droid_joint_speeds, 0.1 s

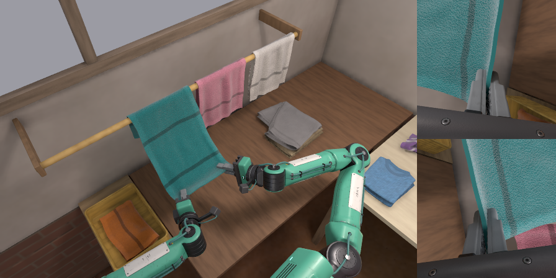R joints 100 62 -74 137 50 -62 -18, 550 -166 341, 87 39 -30, 33 -1 94, 4. L joints 108 34 -84 130 41 -73 0, 548 3 336, 86 -41 -31, -33 1 -94, 3. Torso joints 464. Base. Camera 50 234 1258, 53 -37 -76, -61 -79 -4

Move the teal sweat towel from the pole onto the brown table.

[0.17, 0.04, 0.05, -0.07, 0.83, -0.24, -0.14, 0.95, 0.12, -0.12, 0.12, -0.10, 0.78, -0.19, 0.01, 1.00, -0.001, 0.000, 0.000, 0.00]
